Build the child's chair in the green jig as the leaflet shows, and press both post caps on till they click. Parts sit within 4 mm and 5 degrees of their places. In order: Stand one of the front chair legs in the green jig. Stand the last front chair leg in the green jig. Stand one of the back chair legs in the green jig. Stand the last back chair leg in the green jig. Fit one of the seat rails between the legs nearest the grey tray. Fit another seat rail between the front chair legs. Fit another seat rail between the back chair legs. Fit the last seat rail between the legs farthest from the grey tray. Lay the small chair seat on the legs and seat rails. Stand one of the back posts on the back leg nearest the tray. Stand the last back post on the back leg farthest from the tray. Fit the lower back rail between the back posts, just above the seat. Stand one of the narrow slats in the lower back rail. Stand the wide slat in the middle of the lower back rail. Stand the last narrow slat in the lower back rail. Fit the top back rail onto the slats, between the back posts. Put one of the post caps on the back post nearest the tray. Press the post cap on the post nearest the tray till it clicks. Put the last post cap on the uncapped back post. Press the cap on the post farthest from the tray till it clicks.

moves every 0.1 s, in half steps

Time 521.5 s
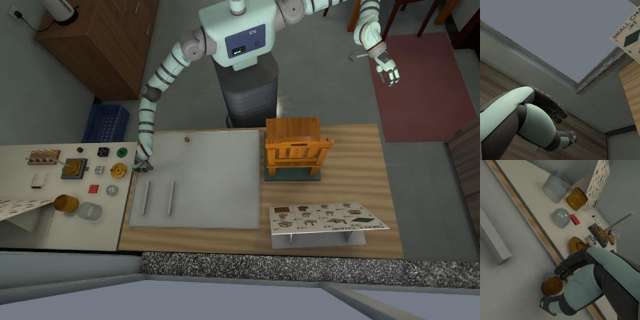C567 R329801365500600500401500483038t513514605i518565606m504565605e363734441 L620711407534590471458542581023t513478605i517443605m504443605e610681512

Rt500505500i500494500m500495500
Rt500504500i500494500m500495500
Rt500504500i500494500m500495500
Rt500504500i500494500m500495500
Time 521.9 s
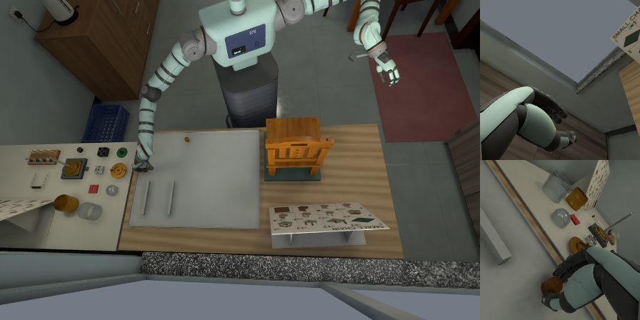C567 R329801365500600500401500483025t513519605i518557606m504558605e362734441 L620711407534590471458542581023t513478605i517443605m504443605e610681512

Rt500504500i500494500m500495500
Rt499502500m500495500
Rt499500500i500499500m500495500
Ri500500499m500495500
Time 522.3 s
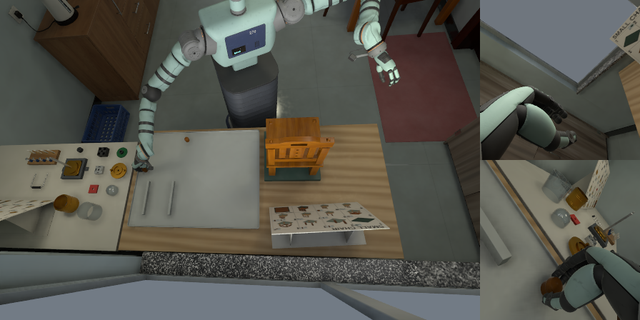C567 R329801365500600500401500483022t512519605i518555606m504553606e362734441 L620711407534590471458542581023t513478605i517443605m504443605e610681512

Rt500505499i500495499m500499499
Rt501510498i500492498m500499499
Rt501512497i500492498m500499498
Rm500499499
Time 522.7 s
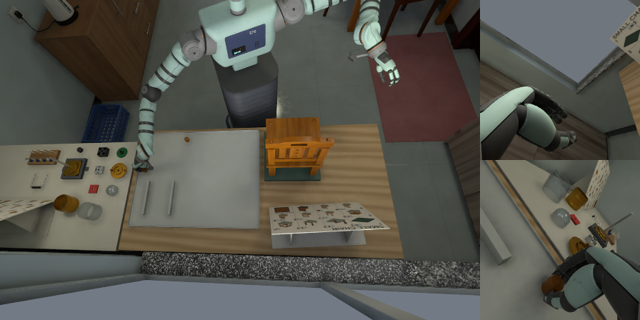C567 R329801365500600500401500483017t512522604i518553606m504551604e362734441 L620711407534590471458542581023t513478605i517443605m504443605e610681512

Ri499492498m500498500
Rt502509498
Rm500498500
hold
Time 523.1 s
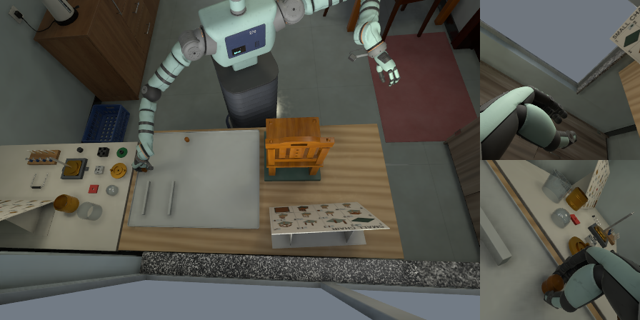C567 R329801365500600500401500483017t512523604i518554606m504551605e362734441 L620711407534590471458542581023t513478605i517443605m504443605e610681512

R500494502
R500480502
R502460502
R512438501500496500500
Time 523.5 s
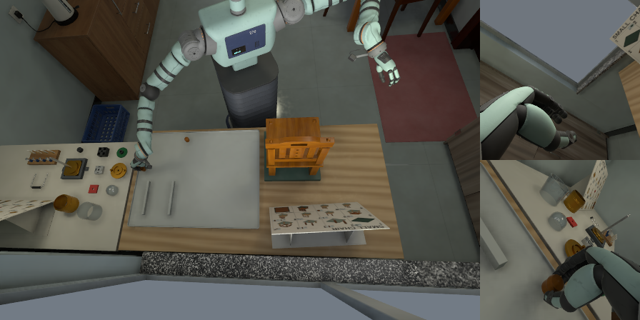C567 R329795365500600500402500483017t512522604i518554606m504551605e361733442 L620711407534590471458542581023t513478605i517443605m504443605e610681512

R526422499500490500500i500491497
R556422498500478500500t502511498i500490497m500498499e475462517
R584428494500466500500t502512497i500489496e477462517
R596436494502462500500i499490497
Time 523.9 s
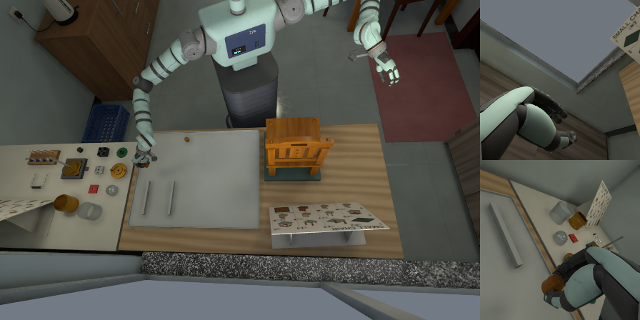C567 R343779364499600499407499464016t512523604i518553606m503550605e355725446 L620711407534590471458542581023t513478605i517443605m504443605e610681512

R600440494502460498500
R602442492502460498500
R602442492500460498500
R602442492500460498500
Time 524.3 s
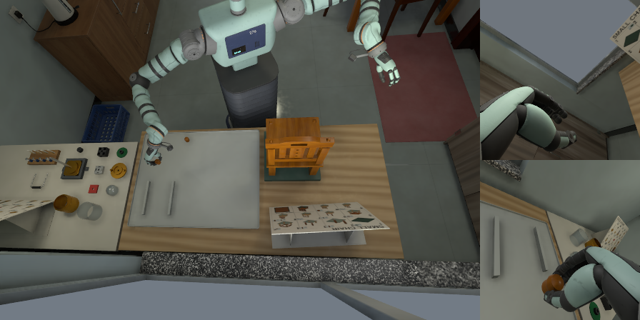C567 R363768362499600500420499441016t512523604i518553606m503550605e354720446 L620711407534590471458542581023t513478605i517443605m504443605e610681512

R600440492502460498500
R600440492502460498500
R602440494500460498500
R602442492500460498500
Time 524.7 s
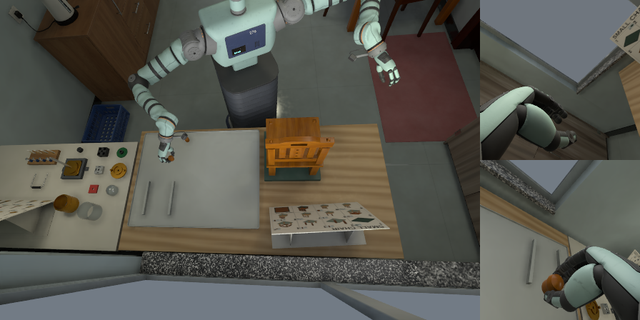C567 R385756360499600500441500419016t512523604i518553606m503550605e355716440 L620711407534590471458542581023t513478605i517443605m504443605e610681512

R602442492500460498500
R602440492500460498500
R602440492500458498500
R602440492500458498500
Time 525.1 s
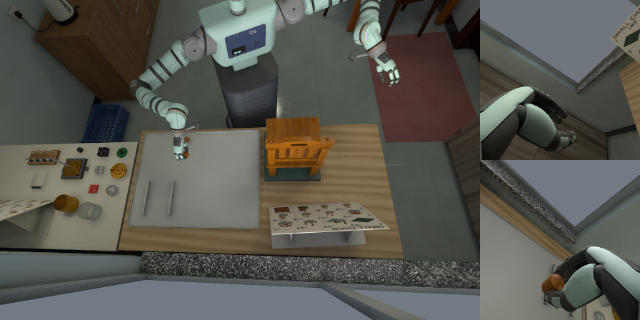C567 R410742358499600500472500404016t512523604i518553606m503550605e360714430 L620711407534590471458542581023t513478605i517443605m504443605e610681512

R602440494500460498500e545504440
R602440494500460498500e553508438
R602440492500460498500
R600442492500460498500
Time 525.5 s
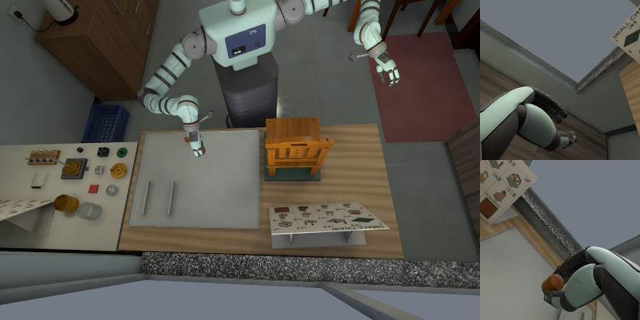C567 R433730355499600500502500400016t512523604i518553606m503550605e371714416 L620711407534590471458542581023t513478605i517443605m504443605e610681512

R600442492500458498500
R600440494500458498500
R600440494498460498500e578490447
R600440492498462498500e584490450
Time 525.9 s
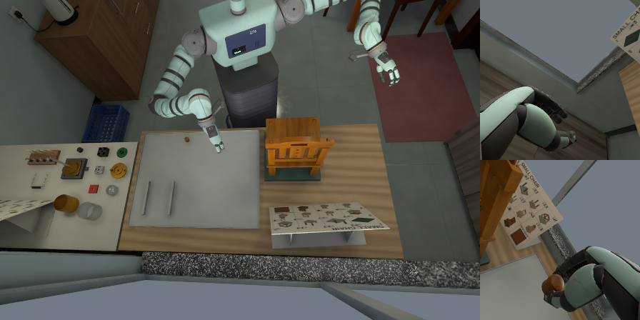C567 R455717353500600500532500405016t512523604i518553606m503550605e387711404 L621711407534590471458542581023t513478605i517443605m504443605e610680512

R600442492500460498500e588484454
R600442494500460498500e592478460
R598442494498460498500e593476468
R598440494498460498500e597470474
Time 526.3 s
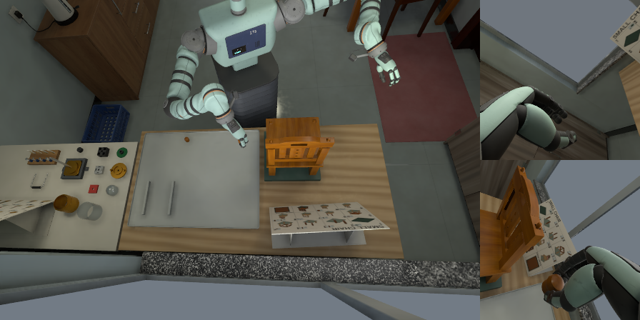C567 R478705351500600501560501420016t512523604i518553606m503550605e407705395 L621711407534590471458542581023t513478605i517443605m504443605e610680512

R598442494498460498500e601466480
R596444492498462498500e600464490
R590450492498464498500e596460498
R572472497498472498500t503511497i499489496m500498499e576474503
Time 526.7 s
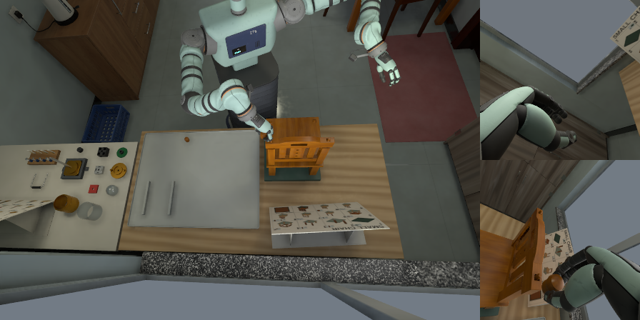C567 R499694349500600501580501440016t512523604i518553606m503550605e428696392 L621711407534590471458542581023t513478605i517443605m504443605e610680512

R550498498498480498500
R522516497498490498500
R502522500
R496514500
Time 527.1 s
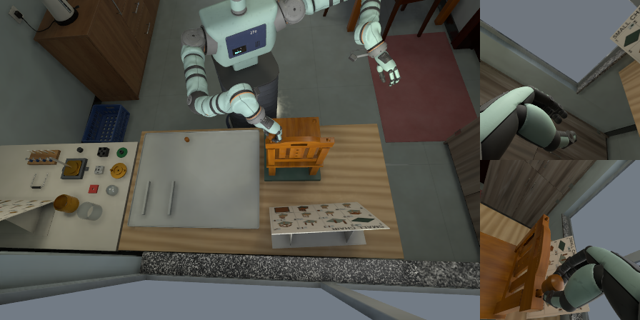C567 R504698349500600500584500445016t513522604i517553605m503550604e434697393 L621711407534590471458542581023t513478605i517443605m504443605e610680512

R496502502
hold
hold
hold
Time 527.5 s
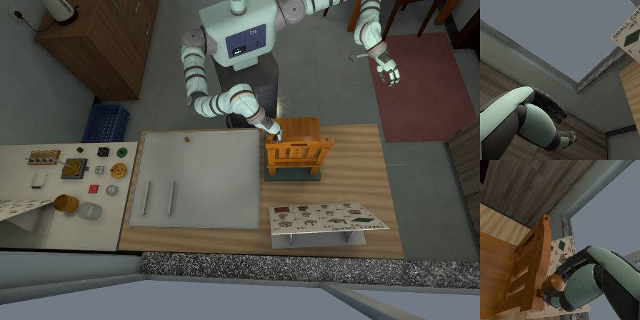C567 R504698349500600500583500445016t513522604i517553605m503550604e434698393 L621711407534590471458542581023t513478605i517443605m504443605e610680512

hold
R492498500t501512497m500499500
hold
R494498502
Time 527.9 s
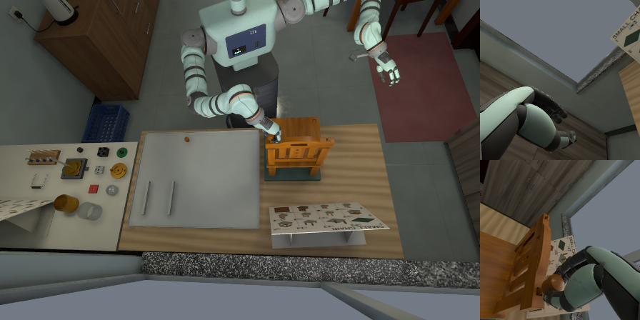C567 R503698349500600500583500445016t513522604i517553605m503550604e434698392 L621711407534590471458542581023t513478605i517443605m504443605e610680512

hold
hold
hold
R496498502502500498500
R496502500504500494500
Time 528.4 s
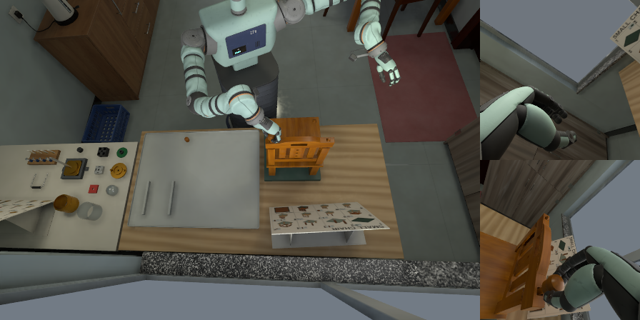C567 R503698349501600501583499445016t513522604i517553605m503550604e434698392 L621711407534590471458542581023t513478605i517443605m504443605e610680512

R496504498504500492500
R496506498504500492500
R496506500504500494500
R496504500504500494500
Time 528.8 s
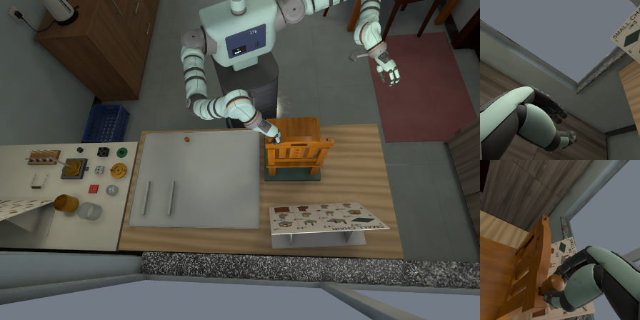C567 R503700348507600504583497445016t513522604i517553605m503550604e433701392 L621711407534590471458542581023t513478605i517443605m504443605e610680512

R498504502
R498506502
R496506502
R496506502
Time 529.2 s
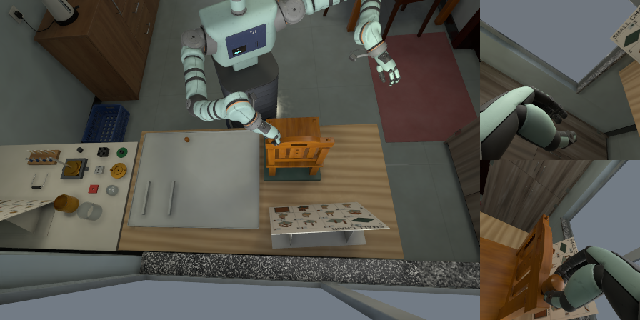C567 R503702348508600505583496445016t513522604i517553605m503550604e432702393 L621711407534590471458542581023t513478605i517443605m504443605e610680512

R496506502
R496506502
R496508502
R498508502
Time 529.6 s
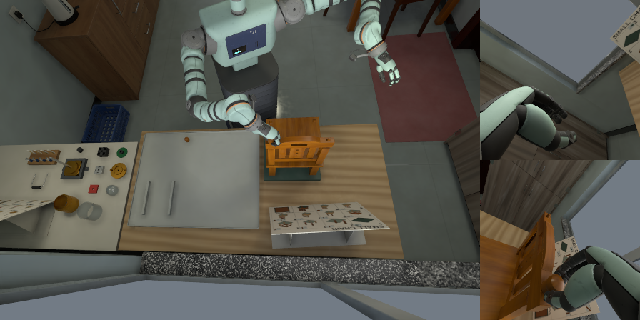C567 R503704348508600504583496445016t513522604i517553605m503550604e431704393 L621711407534590471458542581023t513478605i517443605m504443605e610680512

Rt500512497m500499499
hold
hold
R496500500t501507499i500494499
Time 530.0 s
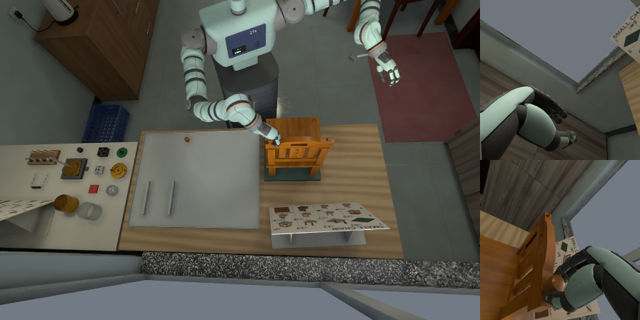C567 R503705348508600504583496445016t511523604i517553605m503550604e432704393 L621711407534590471458542581023t513478605i517443605m504443605e610680512

Rt501501500i500499500m500499500
Rt501499500i500501500m500501500
Rt501498500i500501500
Ri500502499m500503500
Rt500497500i500503500m500503501
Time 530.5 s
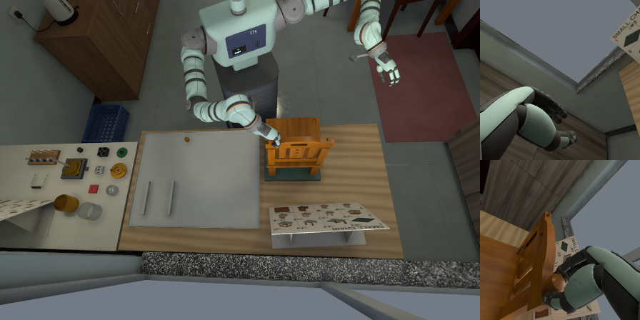C567 R503705348508600505583496445020t512520604i517554606m503551604e431704393 L621711407534590471458542581023t513478605i517443605m504443605e610680512

Rt500494500i500508500m500510501
Rt500495500m500510501
Rt500498500
hold
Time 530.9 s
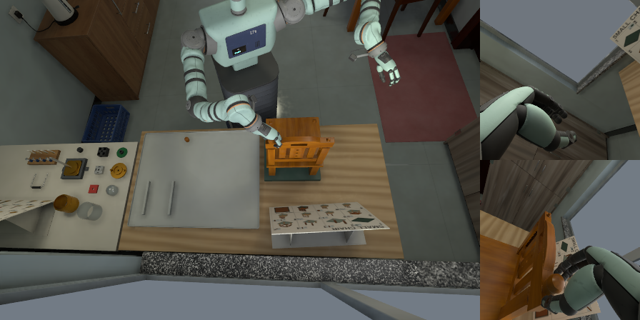C567 R503705348508600504583496445033t512516604i517562606m503561605e431704393 L621711407534590471458542581023t513478605i517443605m504443605e610680512

hold
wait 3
R496492502
R496476504
R496464506
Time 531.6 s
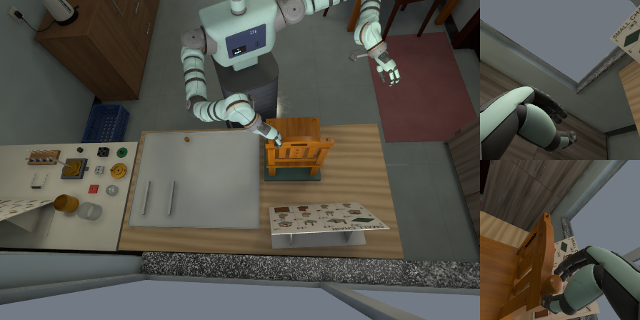C567 R503703348508600505583496445033t512516604i517562606m503562605e432703393 L621711407534590471458542581023t513478605i517443605m504443605e610680512

R496464506
R496470504
hold
R496494502
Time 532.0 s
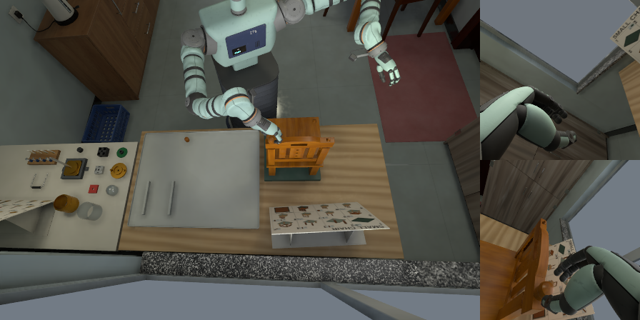C567 R503697349508600504583496445033t512516604i517562606m503562605e432699392 L621711407534590471458542581023t513478605i517443605m504443605e610680512

hold
hold
R498496504t500505500i500495500m500495500
R498494504502500500500t500511500i500489500m500490500
R498496504t500512500i500487500m500488500
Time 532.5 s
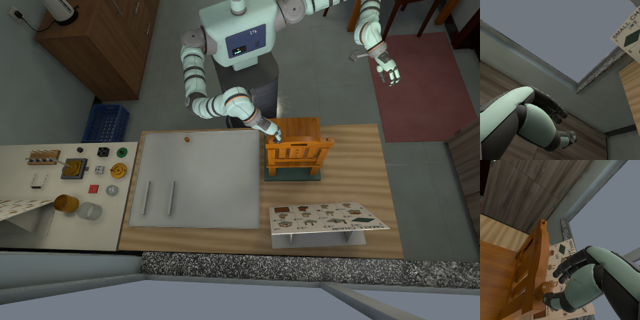C567 R503697349508600505583497445021t512522605i517556606m503556606e432698392 L621711407534590471458542581023t513478605i517443605m504443605e610680512

Rt501502500i500498500m500499500
Rt501506498i500495498m500498499
R496496502t500503500i500497500m500496500
Rm500495500
